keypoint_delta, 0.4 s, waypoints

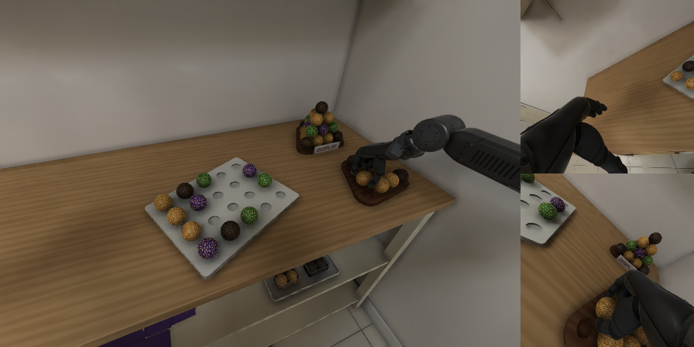R 311 408 492, 0 100 0, -50 0 87, 24, tips 15 18 124, 15 70 125, 7 45 62, -10 42 56, -22 42 51. L -340 209 97, 0 100 0, 68 0 -73, 96, tips 15 12 123, 21 -106 124, 4 -106 125, -13 -107 122, -28 -104 102. Base. Head -15 33. Camera 452, 2 63 77, 100 -3 0

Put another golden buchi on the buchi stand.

R502507503503499495498499503t500498500i500502500m500499501r500499501l500500500 L500500500 B500500500 E500500
